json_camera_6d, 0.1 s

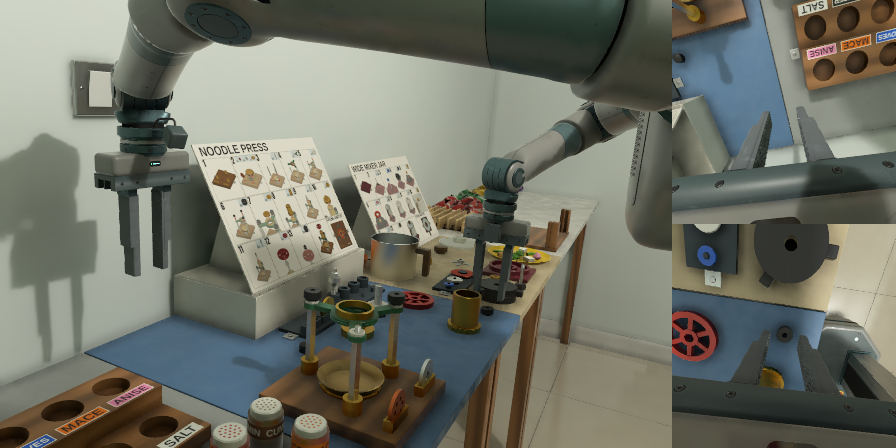R 335 150 1215, -6 97 22, 87 16 -47, 42. L -282 59 826, -5 97 22, -56 16 -81, 38. Base. Camera 449, 5 -97 -22
{"right": {"position": [0.335, 0.150, 1.215], "rotation": [0.493, -0.163, 0.855, 0.868, 0.157, -0.470], "gripper": 0.042}, "left": {"position": [-0.282, 0.059, 0.826], "rotation": [0.826, 0.165, -0.539, -0.562, 0.157, -0.812], "gripper": 0.038}, "base": [0.000, 0.000, 0.000]}

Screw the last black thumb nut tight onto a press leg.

{"right": {"position": [0.335, 0.167, 1.219], "rotation": [0.492, -0.163, 0.855, 0.869, 0.157, -0.470], "gripper": 0.042}, "left": {"position": [-0.282, 0.059, 0.827], "rotation": [0.826, 0.165, -0.539, -0.562, 0.157, -0.812], "gripper": 0.038}, "base": [0.000, 0.000, 0.000]}
